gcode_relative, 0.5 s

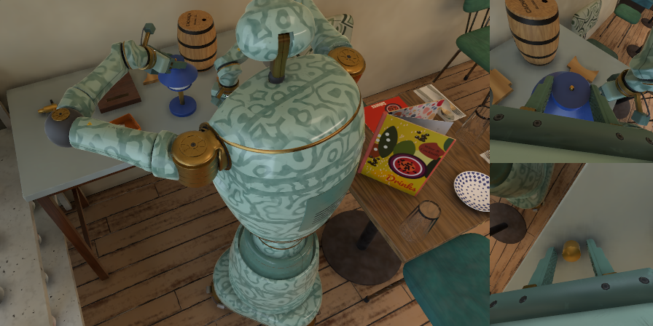R 393 -89 833, 0 0 -100, 80 59 0, 48. L 531 19 1033, 16 -80 -58, -98 -21 1, 55. Base. Camera -384 491 1850, 45 -38 -81, -63 -78 2

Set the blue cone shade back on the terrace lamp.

T2 G91 G1 X-0.3 Y-0.5 Z-8.9 A0.0 B0.0 C0.0 S45.6
